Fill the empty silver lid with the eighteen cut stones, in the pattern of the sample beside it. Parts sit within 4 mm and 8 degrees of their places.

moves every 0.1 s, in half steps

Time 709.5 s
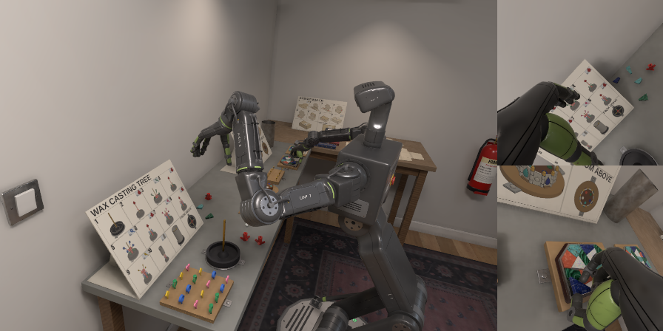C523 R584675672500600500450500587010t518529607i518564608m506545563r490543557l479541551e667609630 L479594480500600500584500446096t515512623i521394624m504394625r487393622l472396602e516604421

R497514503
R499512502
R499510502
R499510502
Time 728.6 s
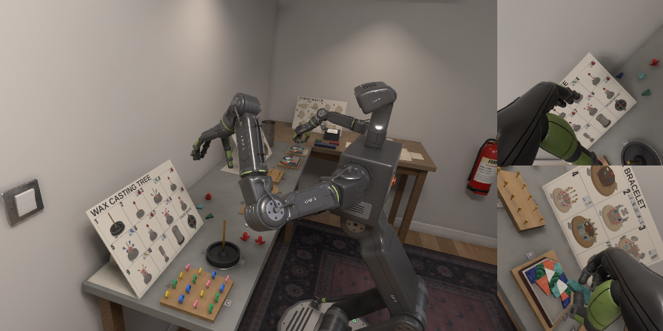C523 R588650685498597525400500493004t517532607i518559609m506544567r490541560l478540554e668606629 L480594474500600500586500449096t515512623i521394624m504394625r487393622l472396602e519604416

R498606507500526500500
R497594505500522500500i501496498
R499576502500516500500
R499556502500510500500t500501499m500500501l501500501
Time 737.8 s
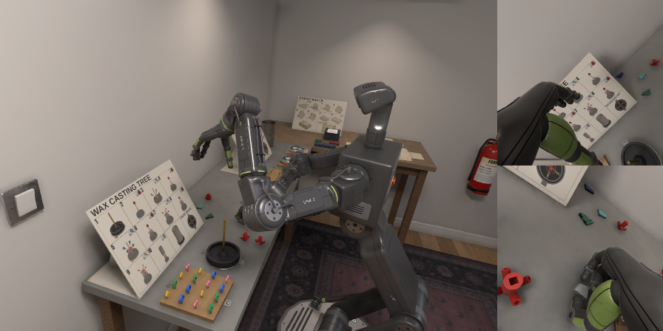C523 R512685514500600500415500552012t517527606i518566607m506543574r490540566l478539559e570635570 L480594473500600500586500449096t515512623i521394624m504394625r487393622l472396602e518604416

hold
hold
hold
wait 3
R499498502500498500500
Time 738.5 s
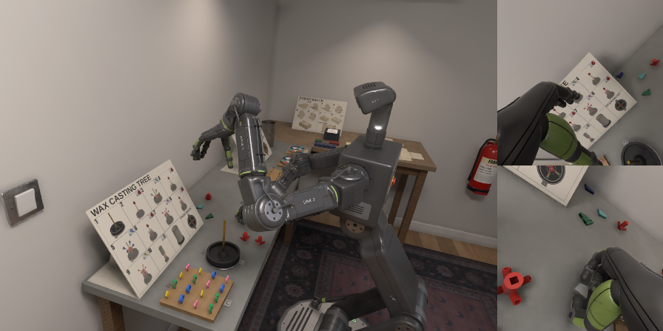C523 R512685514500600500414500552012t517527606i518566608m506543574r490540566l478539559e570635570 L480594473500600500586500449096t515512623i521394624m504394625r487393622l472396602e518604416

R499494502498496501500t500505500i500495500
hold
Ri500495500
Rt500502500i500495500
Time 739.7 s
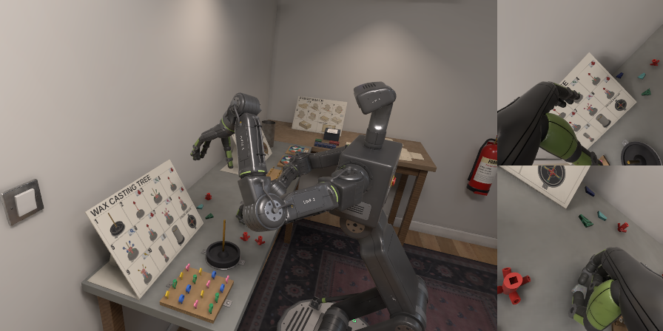C523 R512684514500600500414500550004t518532607i519559609m506543569r490540561l479540556e570634571 L480594474500600500586500449096t515512623i521394624m504394625r487393622l472396602e518604416

Rm500500497r500501498l500501498
R501500502t500504498i500495497
R501486502499502498500t500507497i501492496m500501498
R502470508500506500500t501509496i502490495m500501498r499501498l500501498
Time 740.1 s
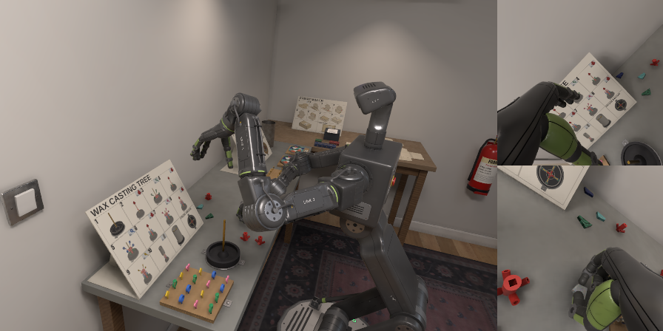C523 R512681514500600500414500551004t518532607i518559609m506544567r490541560l479541554e570634571 L480594473500600500586500449096t515512623i521394624m504394625r487393622l472396602e518604416

R510456526500518500500m500501497
R517452551500530500500t500508496i501491495r500501497l500501498e491462519
R527468580500540500500m500500498r500501498l500500498e495452541
R538486602499546498500t500507496i500492495r500501498e506460557
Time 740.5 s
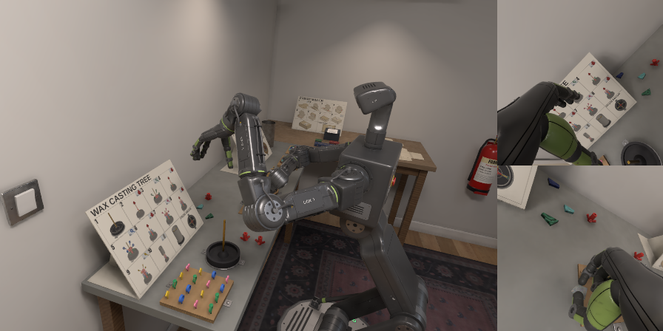C523 R517673527499600500429500571004t518532607i518558609m507545564r490542557l478542552e569628578 L480594473500600500586500449096t515512623i521394624m504394625r487393622l472396602e518604416

R540496611499546498500i502493496l500500499e514464563
R541502613500546500500i501493496e514446563
R541504613500548500500t500506496e516428562
R540502609499546498500m500501499e517424553
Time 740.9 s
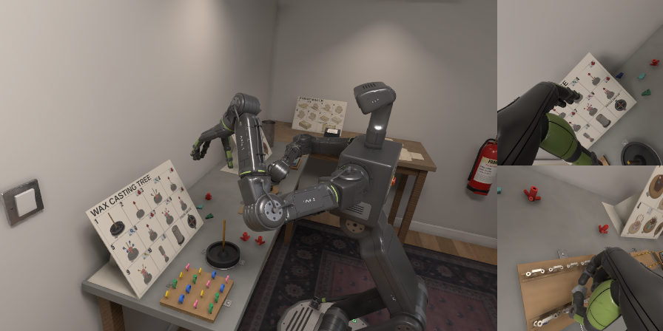C523 R526672551499600499458500591004t518532607i518559609m507545563r490543556l478542551e574617593 L480594474500600500586500449096t515512623i521394624m504394625r487393622l472396602e518604416

R535502598499542498500e519430544
R531502585499536498500e518448532
R523502564499526498500e515468523
R515502544499518498500
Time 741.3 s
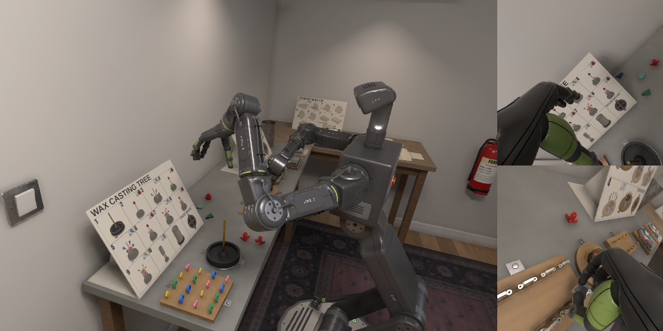C523 R532672567499600499481501598005t518532607i518559609m506546562r490543556l478542551e579607603 L480594474500600500586500449096t515512623i521394624m504394625r487393622l472396602e519604416

R507504523
R500504508502502499500
hold
hold
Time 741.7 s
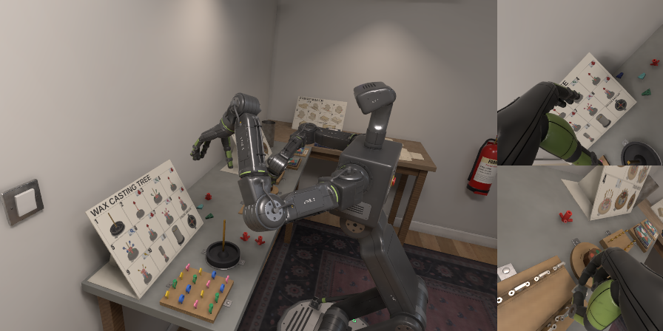C523 R533672568500600500483500599005t518532607i518559609m506546562r490543556l478542551e580607604 L480594473500600500586500449096t515512623i521394624m504394625r487393622l472396602e519604416

B500499501
B501493511
B503482528
B505470544
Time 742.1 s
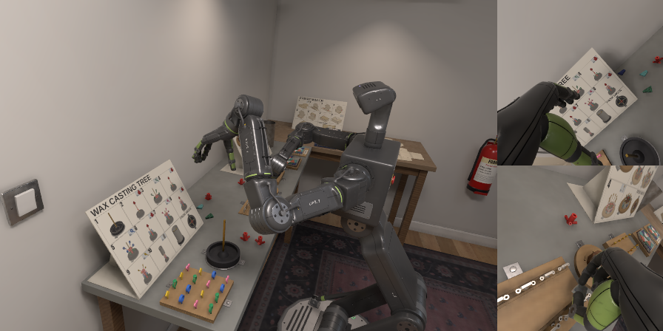C523 R530672568500600500477500597005t518532607i518559609m506546562r490543556l478542551e578607606 L483594470500600501589500454096t515512623i521394624m504394625r487393622l472396602e523604416

B506464553
B507464554
B506469546
R503498489500500500500 B503479531
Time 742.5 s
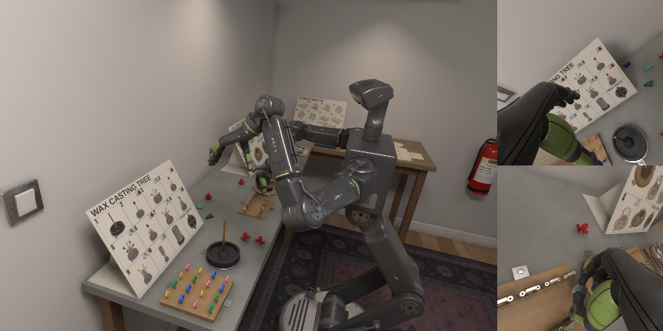C523 R527673569500600499463500593005t518532607i518559609m506546562r490543556l478542551e567607612 L495593466500600500594500467096t515512623i521394624m504394625r487393622l472396602e543604416

B501492513
hold
hold
hold
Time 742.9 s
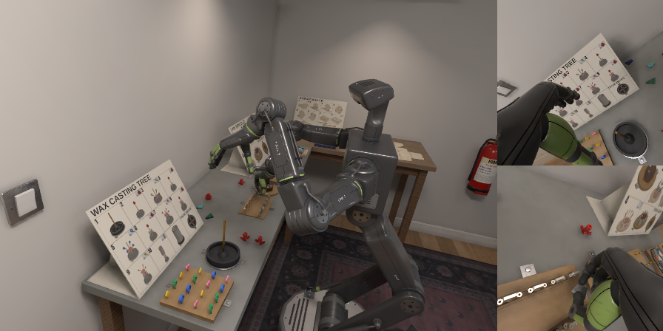C523 R526672567500600500462500592005t518532607i518559609m506546562r490543556l478542551e565607612 L495594463500600500595500468096t515512623i521394624m504394625r487393622l472396602e547604415

hold
hold
hold
hold
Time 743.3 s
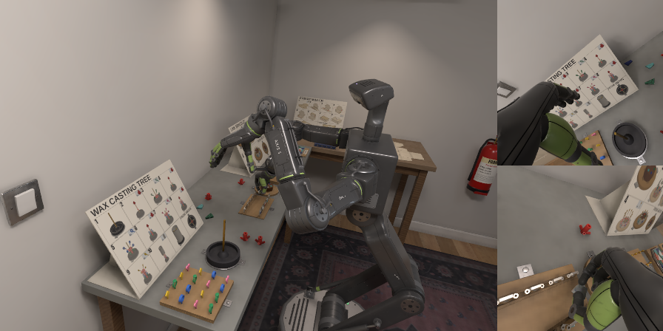C523 R526672568500600500462500593005t518532607i518559609m506546562r490543556l478542551e565607613 L495594464500600500595500468096t515512623i521394624m504394625r487393622l472396602e546604415

hold
hold
R508488514500508500500
R518478532500518500500e509470518 Le495498506
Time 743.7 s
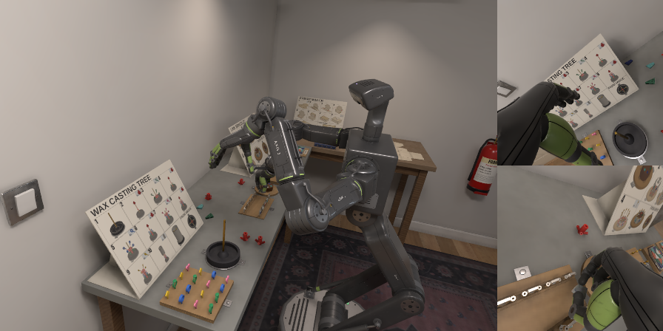C523 R527670570500600500466500594005t518532607i518559609m506546562r490543556l478542551e565606613 L495594464500600500595500468096t515512623i521394624m504394625r487393622l472396602e546604415

R529478558498528501500e517446529
R540486582500538500500e529430542
R550492602500546500500e540440551
R554498609500550500500e551452560
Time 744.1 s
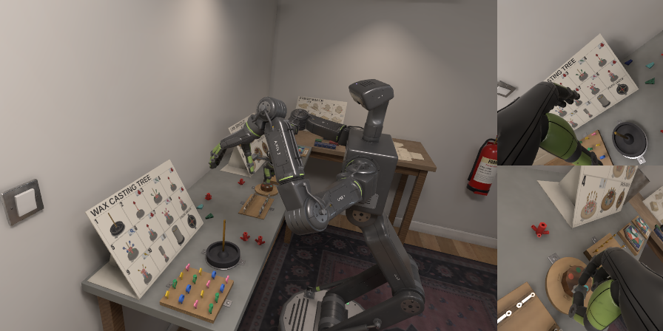C523 R536667589500600500496500600005t518532607i518559609m506546562r490543556l478542551e572595623 L495594464500600500595500468096t515512623i521394624m504394625r487393622l472396602e546604416

R556498615500550500500e558468562
R557502617499552498500e568486570
R556502615499552498500e574496568
R556502615500552500500e576502561
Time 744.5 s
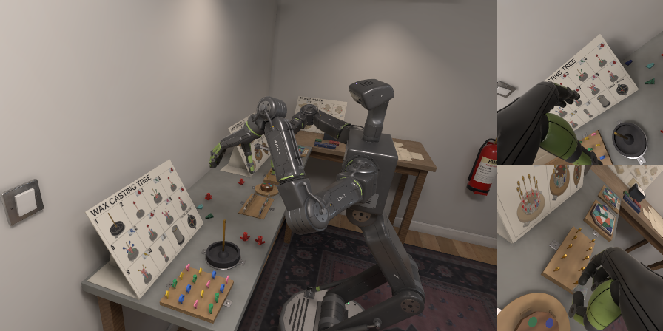C523 R548667614500600499535501594005t518532607i518559609m506546562r490543556l478542551e586591638 L495594464500600500595500468096t515512623i521394624m504394625r487393622l472396602e546604415

R556502615500552500500e578502554
R556502615500552500500
R555502613502550499500
R556502615502550499500
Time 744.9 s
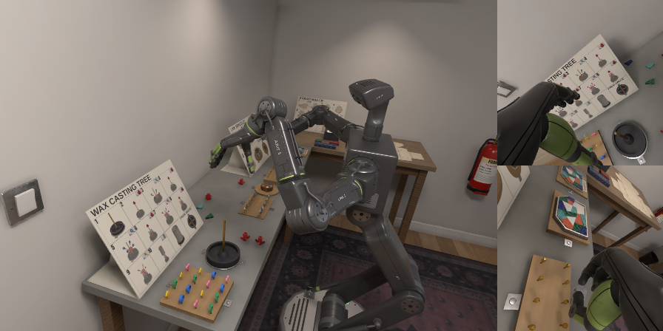C523 R560667639499600500568500573005t518532607i518559609m506546562r490543556l478542551e604593649 L495594464500600500595500468096t515512623i521394624m504394625r487393622l472396602e546604415

R556502615500550500500e568508526
R555502613500550500500e562504520
R555502611500552500500e552504514
R555502613500552500500
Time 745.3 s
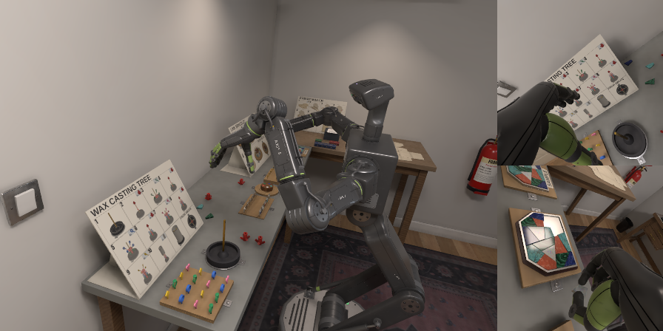C523 R572667665499600499591501541005t518532607i518559609m506546562r490543556l478542551e619595654 L495594464500600500595500468096t515512623i521394624m504394625r487393622l472396602e546604415

R555502613502550499500
R555506611502550499500
R550514600500546500500
R540522582500538500500
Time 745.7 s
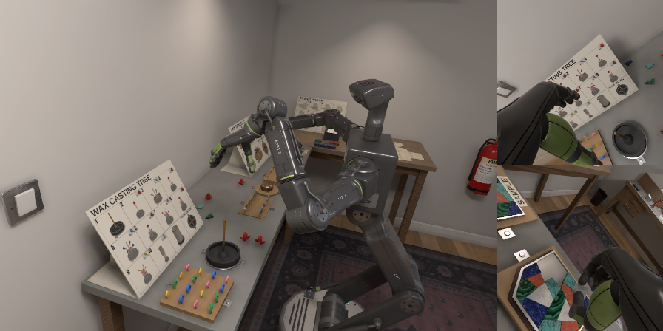C523 R583669688500600499600500505005t518532607i518559609m506546562r490543556l478542551e623599655 L495594464500600500595500468096t515512623i521394624m504394625r487393622l472396602e546604415

R526528553502528499500
R514532527502518499500
R505520509502508499500
hold
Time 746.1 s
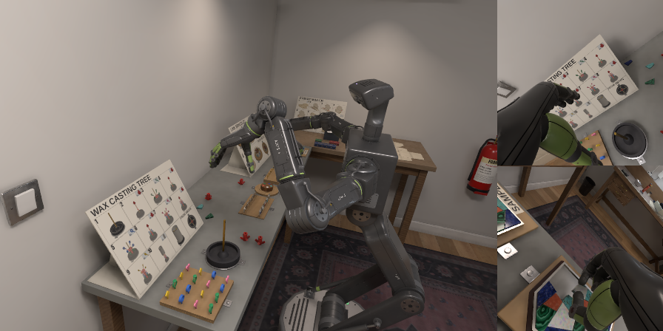C523 R586674694500600500600500493005t518532607i518559609m506546562r490543556l478542551e619603654 L495594464500600500595500468096t515512623i521394624m504394625r487393622l472396602e546604415

hold
hold
R502502499
R501502498
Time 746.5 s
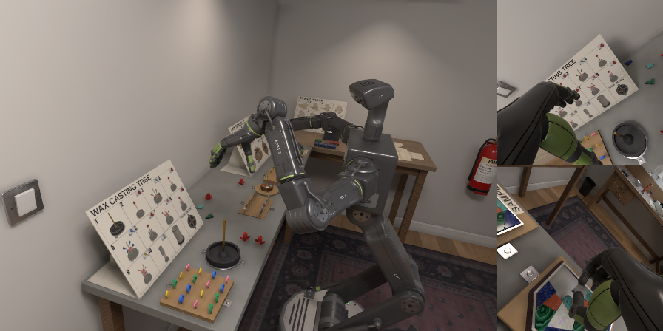C523 R586674694500600500600500493005t518532607i518559609m506546562r490543556l478542551e619603654 L495594464500600500595500468096t515512623i521394624m504394625r487393622l472396602e546604415

R503500495
hold
hold
hold
R502504501
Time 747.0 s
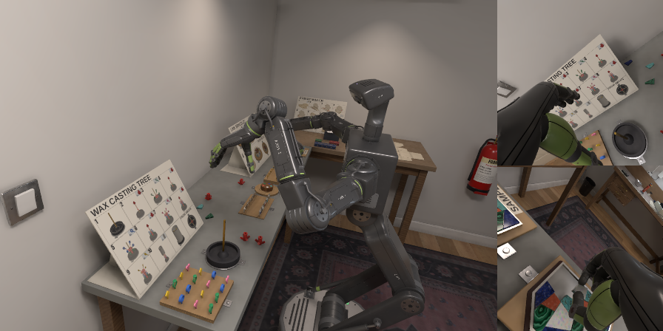C523 R586674694500600500600500493005t518532607i518559609m506546562r490543556l478542551e619602655 L495594464500600500595500468096t515512623i521394624m504394625r487393622l472396602e546604415

R503508503
R503510503
R502510501
R502510501
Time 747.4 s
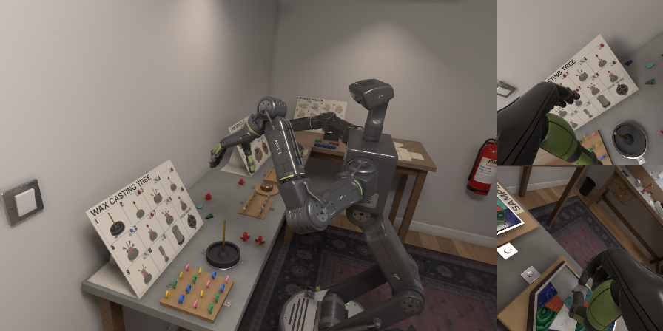C523 R587676694500600500600500493005t518532607i518559609m506546562r490543556l478542551e619603654 L495594464500600500595500468096t515512623i521394624m504394625r487393622l472396602e546604415

R500508500
R499508498
R501506496
R500502494
